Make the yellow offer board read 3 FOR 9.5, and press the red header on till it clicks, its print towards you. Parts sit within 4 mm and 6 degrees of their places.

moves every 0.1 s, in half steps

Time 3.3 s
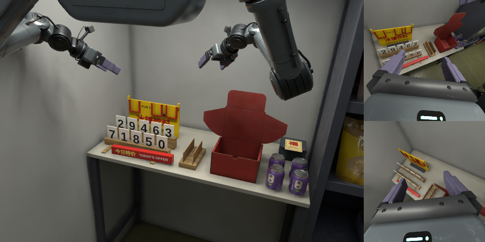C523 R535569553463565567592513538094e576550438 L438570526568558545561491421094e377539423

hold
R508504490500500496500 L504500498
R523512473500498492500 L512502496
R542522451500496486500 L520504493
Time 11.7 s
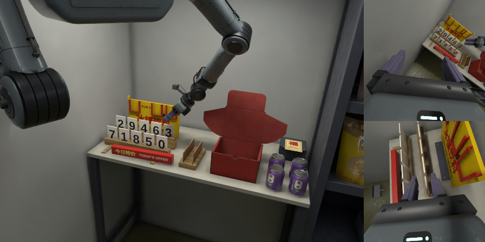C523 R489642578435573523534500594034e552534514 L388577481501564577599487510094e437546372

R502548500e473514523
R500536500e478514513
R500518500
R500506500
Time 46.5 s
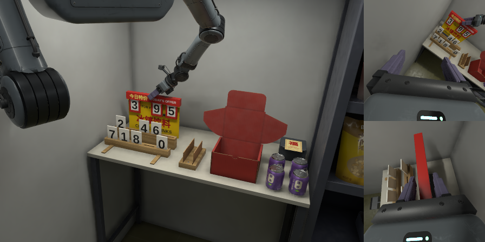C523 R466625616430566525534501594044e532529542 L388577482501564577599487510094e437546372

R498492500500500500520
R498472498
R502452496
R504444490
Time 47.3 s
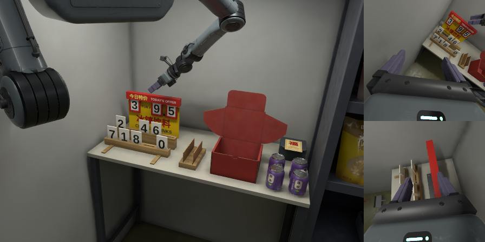C523 R470612603430567525534501594064e549517538 L388577481501564577599487510094e437546372

R525494399
R527494395
R527494399
R525496407
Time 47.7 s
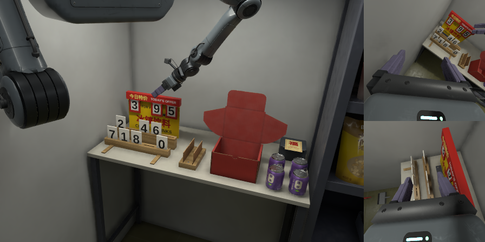C523 R476610581430567525534501594064e560504534 L388577482501564577599487510094e437546372

R521498421
R516498442
R511498466e508488494
R504500486e506498492
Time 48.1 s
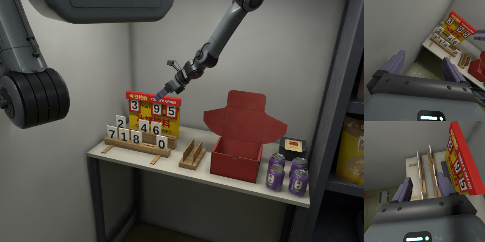C523 R479610570430566525534501594064e562498533 L388577482501564577599487510094e437546372

Re502502496
hold
hold
hold
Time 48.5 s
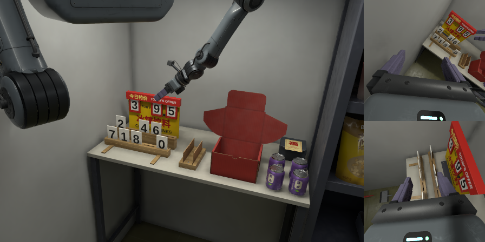C523 R479610570430566525534501594064e562498533 L388577481501564577599487510094e437546372

hold
hold
hold
hold
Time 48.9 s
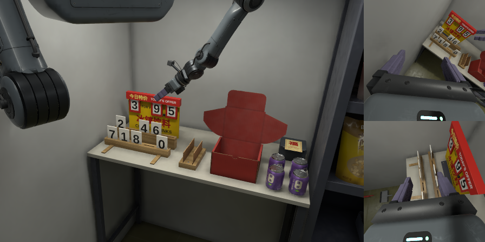C523 R479610570430566525534501594064e562498533 L388577481501564577599487510094e437546372

done
